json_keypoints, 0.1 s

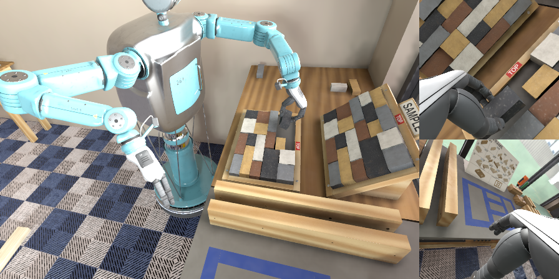R 380 -475 164, 0 -1 -100, 91 -42 0, 96, tips 15 -12 123, 21 106 124, 4 106 125. L 573 97 83, -36 -10 -93, -92 -15 37, 31, tips 16 -23 124, 22 -69 125, 4 -69 125. Base. Camera 763 -730 715, -44 60 -67, 85 51 -10
{"right": {"points": [380.2, -474.1, 283.7, 327.7, -450.3, 163.5, 432.8, -499.3, 163.9], "thumb": [15.0, -12.0, 123.1], "index": [21.2, 105.6, 124.3], "middle": [4.0, 106.3, 125.3]}, "left": {"points": [616.3, 108.3, 194.6, 549.7, 92.8, 92.8, 596.0, 100.4, 73.9], "thumb": [16.3, -23.3, 124.2], "index": [21.8, -68.7, 125.2], "middle": [4.3, -69.1, 125.3]}, "base": [0.0, 0.0, 0.000]}

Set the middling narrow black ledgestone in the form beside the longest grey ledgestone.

{"right": {"points": [380.0, -474.0, 283.7, 327.6, -450.1, 163.6, 432.7, -499.1, 163.9]}, "left": {"points": [619.6, 96.0, 193.8, 558.0, 79.4, 90.5, 590.1, 87.8, 76.4], "thumb": [19.3, -51.3, 115.2], "index": [20.7, -50.0, 119.2], "middle": [4.7, -58.5, 121.2]}, "base": [0.1, 0.1, 0.000]}
